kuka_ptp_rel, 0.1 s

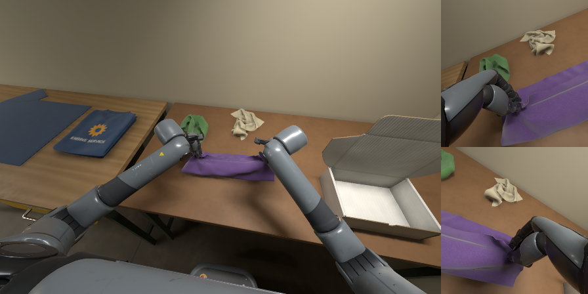R joints 19 22 -30 109 10 -88 51, 565 -120 83, -10 12 -99, 98 -16 -12, 0, tips 16 34 124, 24 51 124, 6 50 126, -13 47 121. L joints 15 44 -30 118 29 -75 60, 548 173 84, -9 -26 -96, -98 -14 13, 0, tips 15 -37 125, 24 -51 125, 6 -51 126, -13 -48 121. Torso joints 713. Base. Head 9 49. Camera 127 12 625, 65 10 -75, 15 -99 0

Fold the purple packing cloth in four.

R: PTP_REL {A1 0.55, A2 -0.29, A3 -0.21, A4 -1.87, A5 -0.02, A6 1.27, A7 -0.07}
R: GRIP(0.3)
L: PTP_REL {A1 0.50, A2 -0.52, A3 -0.48, A4 -1.75, A5 -0.19, A6 1.04, A7 -0.41}
